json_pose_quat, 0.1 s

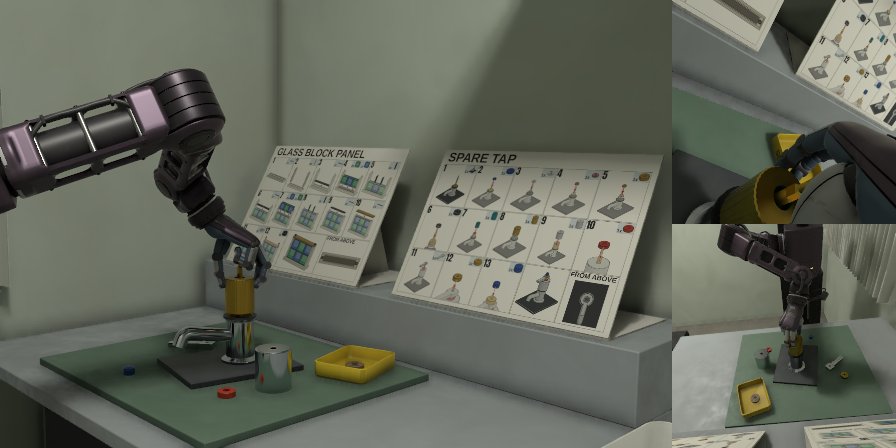R 557 -85 958, 0 0 -100, 88 -48 0, 41, tips 13 12 104, 21 66 105, 5 66 105, -9 36 47, -18 35 42. Camera -186 -1143 1202, 67 74 -11, 74 -67 1
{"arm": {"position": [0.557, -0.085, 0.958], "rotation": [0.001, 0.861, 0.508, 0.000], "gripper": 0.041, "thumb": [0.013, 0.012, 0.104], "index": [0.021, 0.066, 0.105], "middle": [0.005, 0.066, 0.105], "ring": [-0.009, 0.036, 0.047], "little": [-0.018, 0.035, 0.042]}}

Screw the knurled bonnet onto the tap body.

{"arm": {"position": [0.556, -0.084, 0.957], "rotation": [0.001, 0.862, 0.508, -0.001], "gripper": 0.027, "thumb": [0.014, 0.023, 0.103], "index": [0.020, 0.060, 0.105], "middle": [0.005, 0.060, 0.105], "ring": [-0.009, 0.036, 0.046]}}
